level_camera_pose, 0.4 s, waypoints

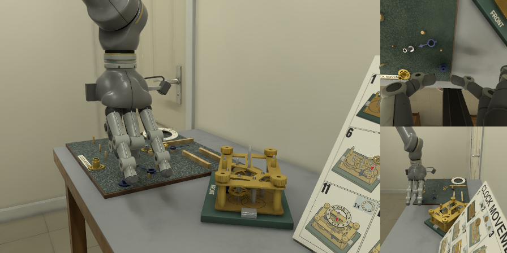R -128 204 597, 0 100 0, 50 0 -87, 30, tips 0 -28 158, 30 125 156, 0 25 160, -30 125 157. Base. Camera 267, 0 22 97, 100 -1 0
R468551399500600500550500413030t500500500i500500500m500500500r500500500 B500500500

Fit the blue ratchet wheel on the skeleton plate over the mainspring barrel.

R468563399500600500550500413030i500500501
